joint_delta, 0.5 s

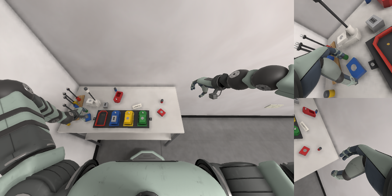R joints 169 48 6 126 24 -7 -53, 449 -271 1132, 0 0 -100, 91 42 0, 43, tips 13 11 104, 20 67 106, 6 67 105, -8 34 55. L joints 111 38 -20 98 -20 27 -24, 434 477 860, 0 1 -100, -94 -34 0, 72, tips 12 3 104, 20 -81 105, 6 -81 105, -8 -34 55. Torso joints 834. Base. Head 0 56. Camera 125 0 1555, 56 0 -83, 0 -100 0

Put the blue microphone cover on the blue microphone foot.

R500500500500500500500501t500500500i500500500m500500500r500500500 L407507552432502509519499t500500500i500500500m500500500r500500500 B500500500
